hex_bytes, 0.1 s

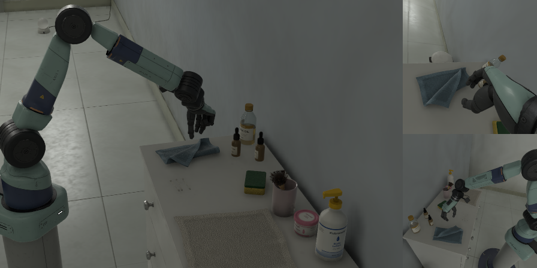R -12 889 1725, -9 100 1, 46 4 89, 34, tips 15 22 124, 23 71 126, 6 72 125, -10 40 66, -21 39 60. Camera 1788, 0 46 89, 100 -1 0

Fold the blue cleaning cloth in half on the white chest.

7DE7D78837EA8477C6A34800800800800800800800800800800800800800800800
